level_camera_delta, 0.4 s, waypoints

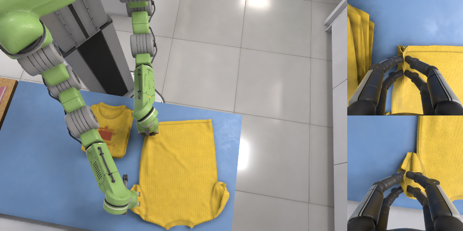R -190 1141 -8, 0 100 0, 100 0 4, 0, tips 18 -6 148, 18 9 147, -18 9 147, -18 -7 148. L -122 1166 296, -4 100 0, 100 4 5, 0, tips 19 6 147, 18 -11 147, -18 -10 148, -18 5 147. Base. Camera 2000, -1 95 30, 100 1 0

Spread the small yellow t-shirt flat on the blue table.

R535470498497501500500t500526484i500465477m500464477r500536476 L513488500500500509499t500475485i500536478m500537477r500466477 B500500500
